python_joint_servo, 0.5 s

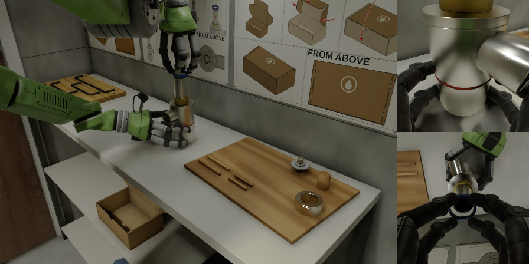R joints -17 24 28 58 125 141 77, 586 -44 205, 1 0 -100, 41 91 1, 12, tips 19 -13 146, 18 15 146, -18 14 146, -18 -16 146. L joints -8 10 11 33 120 -50 -23, 585 -41 32, 61 -75 -26, -78 -63 -1, 56, tips 18 37 146, 18 -35 146, -18 -36 146, -18 38 146. Torso joints 848. Base. Camera -93 -475 426, 78 44 -45, 48 -88 -3
right.servo_j([-0.297, 0.422, 0.493, 1.008, 2.187, 2.458, 1.339])
right.gripper.move(0.012)
right.move_thumb(0.019, -0.013, 0.146)
right.move_index(0.018, 0.015, 0.146)
right.move_middle(-0.018, 0.014, 0.146)
right.move_ring(-0.018, -0.016, 0.146)
left.servo_j([-0.145, 0.183, 0.189, 0.584, 2.093, -0.872, -0.405])
left.gripper.move(0.056)
left.move_thumb(0.018, 0.037, 0.146)
left.move_index(0.018, -0.035, 0.146)
left.move_middle(-0.018, -0.036, 0.146)
left.move_ring(-0.018, 0.038, 0.146)
torso.move(0.848)
base.move(0.000, 0.000, 0.000)

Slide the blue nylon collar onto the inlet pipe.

right.servo_j([-0.329, 0.384, 0.499, 1.055, 2.156, 2.427, 1.376])
right.gripper.move(0.000)
right.move_thumb(0.018, -0.008, 0.144)
right.move_index(0.018, 0.006, 0.142)
right.move_middle(-0.018, 0.006, 0.143)
right.move_ring(-0.018, -0.006, 0.142)
left.servo_j([-0.144, 0.189, 0.181, 0.580, 2.104, -0.878, -0.414])
left.gripper.move(0.041)
left.move_thumb(0.018, 0.005, 0.137)
left.move_index(0.019, 0.012, 0.124)
left.move_middle(-0.017, 0.011, 0.125)
left.move_ring(-0.017, -0.009, 0.129)
